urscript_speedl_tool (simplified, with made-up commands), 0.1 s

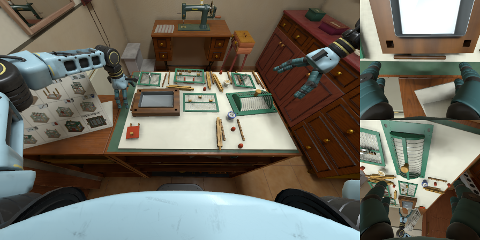R 441 331 394, -45 89 0, 18 9 -98, 112, tips 19 -72 128, 19 72 128, -19 72 128, -19 -72 128. L -285 479 458, -2 100 -1, 0 -1 -100, 112, tips 19 80 123, 19 -79 123, -19 -79 123, -19 79 123. Base. Head 0 57. Camera 539, 0 84 54, 100 0 0

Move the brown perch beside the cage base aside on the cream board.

right: speedl(in_tool([0.000, 0.000, 0.000, 0.00, 0.00, 0.00]), a=5)
right: rq_move(0)
right: set_thumb([0.000, 0.000, 0.000])
right: set_index([0.000, 0.000, 0.000])
right: set_middle([0.000, 0.000, 0.000])
right: set_ring([0.000, 0.000, 0.000])
left: speedl(in_tool([0.000, 0.000, 0.000, 0.00, 0.00, 0.00]), a=5)
left: rq_move(0)
left: set_thumb([0.000, 0.000, 0.000])
left: set_index([0.000, 0.000, 0.000])
left: set_middle([0.000, 0.000, 0.000])
left: set_ring([0.000, 0.000, 0.000])
set_base([0.000, 0.000, 0.00])
set_head([0.00, 0.00])
